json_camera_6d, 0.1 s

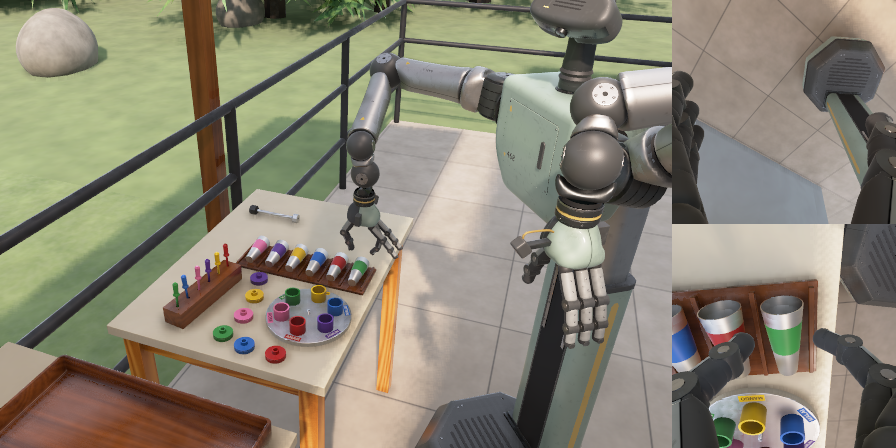R 75 67 1655, -1 86 51, 94 19 -30, 45, tips 0 -33 145, 23 102 129, 0 30 146, -23 102 129. L 331 119 875, -1 86 50, -24 -49 84, 126, tips 0 76 145, 23 -74 147, 0 -74 147, -23 -74 147. Base. Camera 974, 1 -87 -50
{"right": {"position": [0.075, 0.067, 1.655], "rotation": [0.351, -0.471, 0.809, 0.936, 0.185, -0.298], "gripper": 0.045, "thumb": [0.000, -0.033, 0.145], "index": [0.023, 0.102, 0.129], "middle": [0.000, 0.030, 0.146], "ring": [-0.023, 0.102, 0.129]}, "left": {"position": [0.331, 0.119, 0.875], "rotation": [-0.970, 0.113, -0.217, -0.244, -0.489, 0.837], "gripper": 0.126, "thumb": [0.000, 0.076, 0.145], "index": [0.023, -0.074, 0.147], "middle": [0.000, -0.074, 0.147], "ring": [-0.023, -0.074, 0.147]}, "base": [0.000, 0.000, 0.000]}

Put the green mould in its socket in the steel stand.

{"right": {"position": [0.074, 0.081, 1.660], "rotation": [0.351, -0.471, 0.809, 0.936, 0.185, -0.298], "gripper": 0.046, "thumb": [0.000, -0.033, 0.145], "index": [0.023, 0.103, 0.129], "middle": [0.000, 0.032, 0.146], "ring": [-0.023, 0.103, 0.129]}, "left": {"position": [0.331, 0.119, 0.875], "rotation": [-0.970, 0.113, -0.217, -0.244, -0.490, 0.837], "gripper": 0.126, "thumb": [0.000, 0.076, 0.145], "index": [0.023, -0.074, 0.147], "middle": [0.000, -0.074, 0.147], "ring": [-0.023, -0.074, 0.147]}, "base": [0.000, 0.000, 0.000]}
